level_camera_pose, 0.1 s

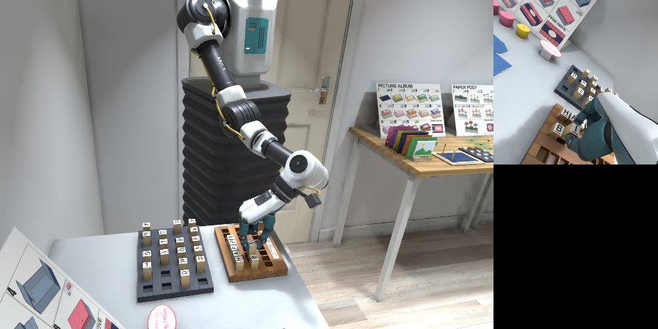R 53 523 696, -5 100 -1, -96 -5 -26, 3, tips 15 34 124, 16 59 125, 7 45 63, -10 42 56, -22 41 51. Base. Camera 578, 3 41 91, 100 -7 0
R513631424495600499404495474003t500500500i500500500m500500500r500500500l500500500 B500500500

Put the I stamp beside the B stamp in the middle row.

R513632425495600499403495475000t501510497i502491497
